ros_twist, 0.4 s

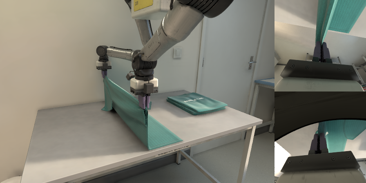R 203 -371 207, 0 0 -100, -100 0 0, 4. L 202 254 207, 0 0 -100, -100 0 0, 4. Base. Camera 491 831 449, -40 -87 -28, -91 41 0

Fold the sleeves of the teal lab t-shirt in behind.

right_twist: {linear: {x: -0.070, y: 0.000, z: 0.061}, angular: {x: 0.00, y: 0.00, z: 0.00}}
right_gripper: {position: 0.000}
left_twist: {linear: {x: -0.070, y: 0.001, z: 0.062}, angular: {x: 0.00, y: 0.00, z: 0.00}}
left_gripper: {position: 0.000}
cmd_vel: {linear: {x: 0.000, y: 0.000}, angular: {z: 0.000}}
